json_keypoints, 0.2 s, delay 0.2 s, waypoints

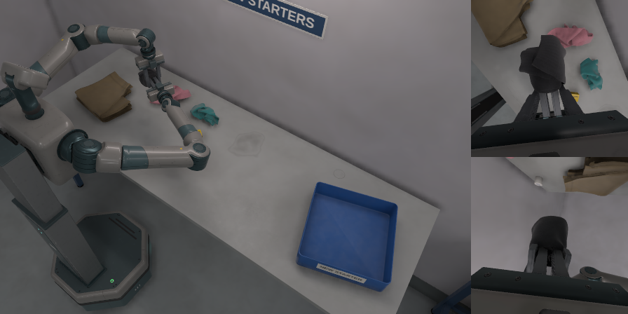R 658 37 320, 38 92 0, -92 38 -1, 10. L 639 -11 310, -1 0 -100, 92 -39 -1, 47. Base. Camera -326 -1199 1565, 51 36 -78, 59 -81 2
{"right": {"points": [611.9, -73.4, 319.4, 671.8, 31.7, 319.8, 644.2, 43.1, 319.6]}, "left": {"points": [639.9, -11.9, 430.2, 670.1, -24.5, 310.0, 608.0, 1.5, 310.5]}, "base": [0.0, 0.0, 0.000]}

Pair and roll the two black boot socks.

{"right": {"points": [609.0, -81.7, 319.3, 668.8, 23.3, 319.8, 641.1, 34.8, 319.6]}, "left": {"points": [639.9, -10.2, 431.3, 670.3, -23.3, 311.1, 607.9, 2.0, 311.5]}, "base": [0.1, -0.6, 0.000]}
